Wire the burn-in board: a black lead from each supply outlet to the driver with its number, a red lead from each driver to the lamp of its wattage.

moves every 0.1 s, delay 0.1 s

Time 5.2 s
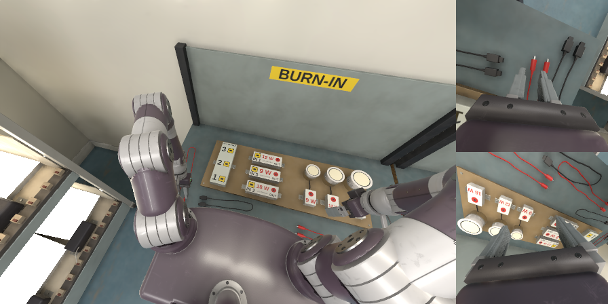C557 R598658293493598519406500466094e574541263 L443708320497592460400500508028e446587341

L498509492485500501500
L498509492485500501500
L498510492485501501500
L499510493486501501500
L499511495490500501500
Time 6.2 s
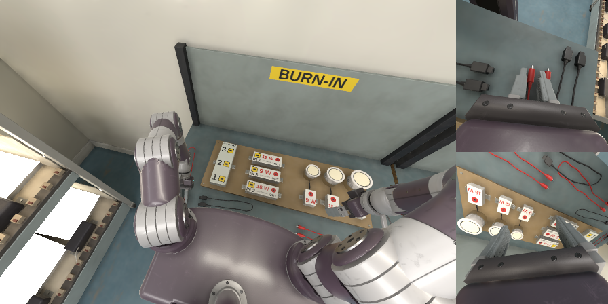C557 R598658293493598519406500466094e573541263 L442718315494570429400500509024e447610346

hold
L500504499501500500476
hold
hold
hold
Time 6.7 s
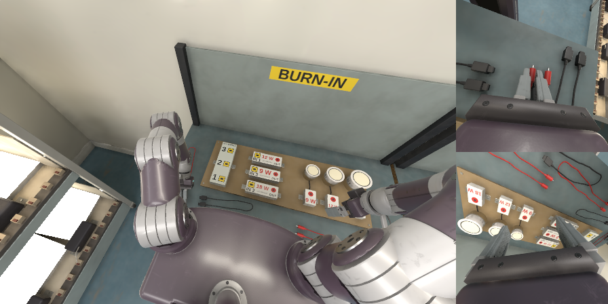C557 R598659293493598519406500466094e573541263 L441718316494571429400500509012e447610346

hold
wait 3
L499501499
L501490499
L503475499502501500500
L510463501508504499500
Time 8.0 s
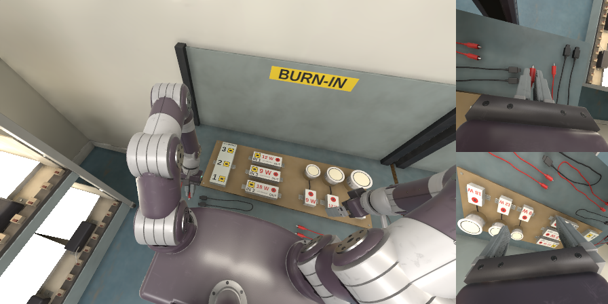C557 R598658293493598519406500466094e573541263 L459693319487591461404499528012e466572335

L556484510519512492500
L557490512519512490500
L559493513519512489500
L561495515519512489500
L562497516519512488500
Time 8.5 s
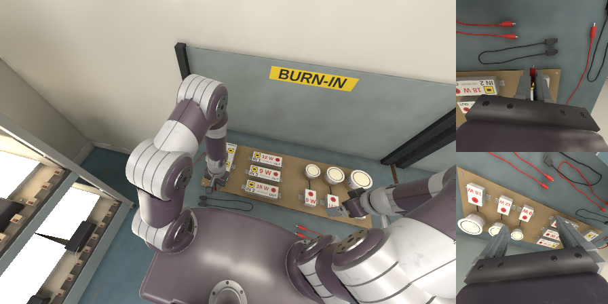C557 R598658293493598519406500466094e573541263 L491688325499600498413500549012e488561320

L561498516519511488500
L565498515518512487500e529506481
L565498513517512486500e528509485
L563497510516512485500e525512486
L562496506516513484500
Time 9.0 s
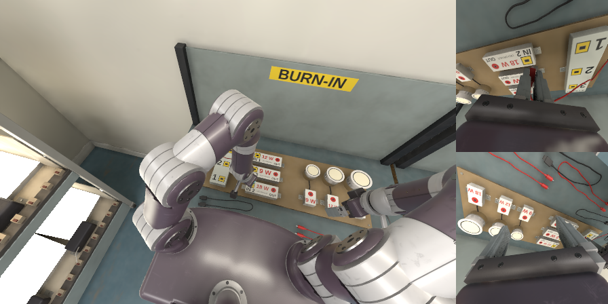C557 R598658293493598519406500466094e573541263 L525687333524593528426499567012e504565310

L560497499515513483500
L556500492514512483500
L546510487513511484500
L532520486511510486500
L518524490506507491500
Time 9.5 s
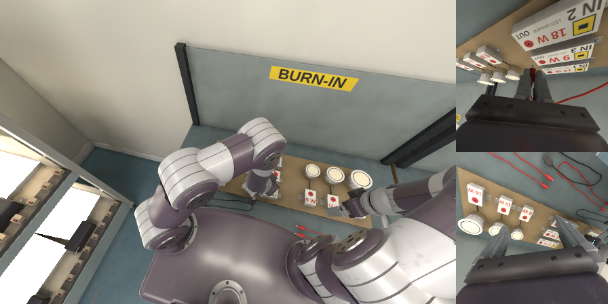C557 R598658293493598519406500466094e573541263 L551690330552575540440499580012e514575304

L506522496502503496500
L500513499
hold
L499500499
hold
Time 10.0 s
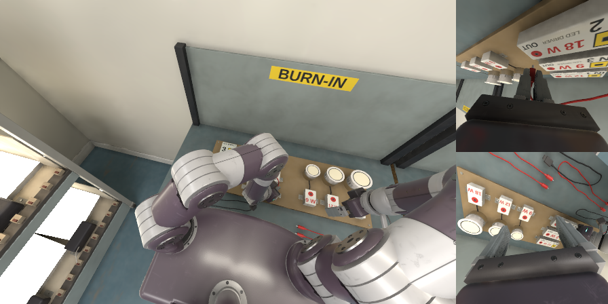C557 R598658293493598519406500466094e573541263 L554698328558571540443500582012e518588304

L499500500
L496505500
L494511500
L495511500
L497510499
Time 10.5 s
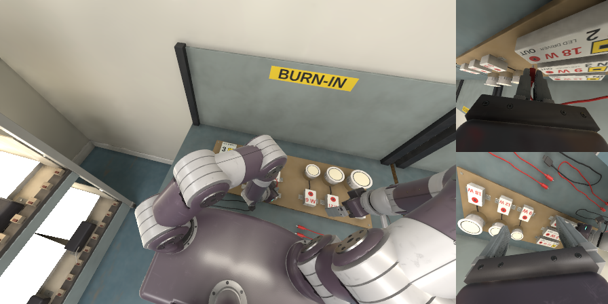C557 R598658293493598519406500466094e573541263 L553702328558571540443500582012e519592305

L499509499
L498508499
L499504499
L498503499
hold
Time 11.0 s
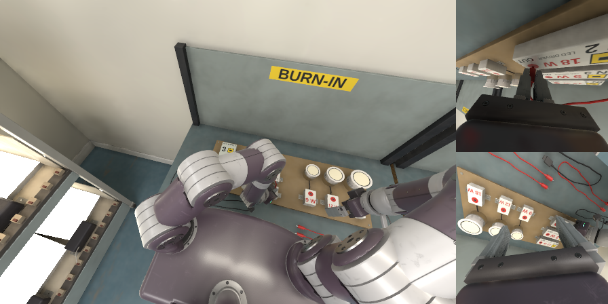C557 R598658293493598519406500466094e573541263 L553705329558570541443499582012e519595305

hold
L499505499
L499509499
L498511499
L498512499
hold
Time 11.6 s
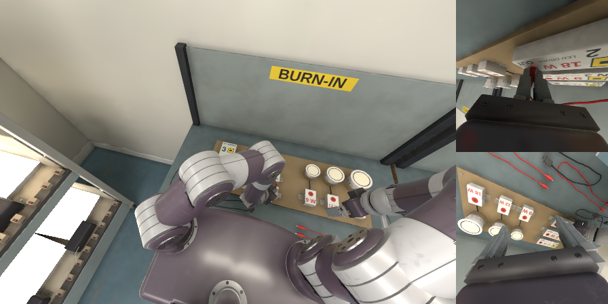C557 R598658293493598519406500466094e573541263 L553706329559569541443499582012e520597305

hold
L498509499
hold
hold
L498506499
L498503499
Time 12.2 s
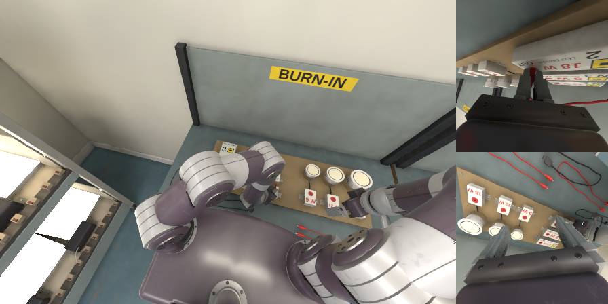C557 R598658293493598519406500466094e574541264 L553706329560569542443499582012e520598306

L499500499
L499498499
L499497499
hold
hold
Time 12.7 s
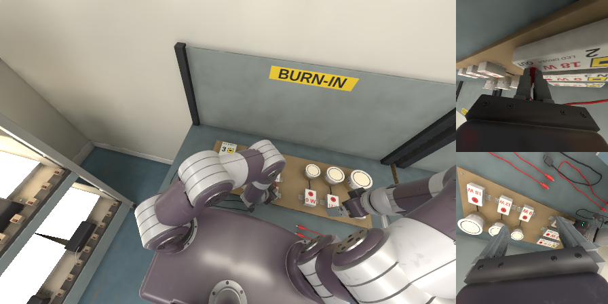C557 R598658293493598519406500466094e573541263 L553706328558571540443499582012e519596305

L499497499500500499516
hold
L498499499
hold
hold
